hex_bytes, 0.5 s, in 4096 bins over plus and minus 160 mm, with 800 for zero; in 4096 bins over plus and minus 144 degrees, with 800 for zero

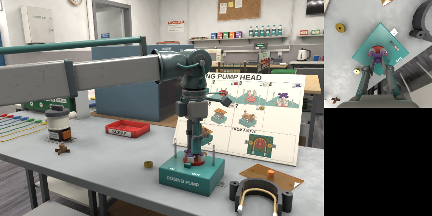R 82 264 665, 0 100 0, 26 0 -97, 20. Base. Camera 1241, -1 23 97, 100 3 0

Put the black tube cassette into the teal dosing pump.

8CA8DB641800800848C9A800800800
